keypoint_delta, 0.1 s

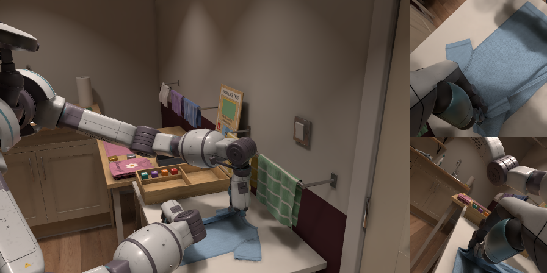R -141 698 1093, -16 84 52, -29 -54 79, 0, tips 21 51 153, 33 62 155, 5 61 155. L 96 665 1152, -13 79 60, -22 -61 76, 0, tips 20 -50 153, 31 -58 153, 5 -61 155. Base. Camera 1543, 0 31 95, 100 1 0

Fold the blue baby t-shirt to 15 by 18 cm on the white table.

R502505494498498504498497504t504528488i496483492m502490495 L502511489503494507502495507t505473489i497517493m501510495 B500500500
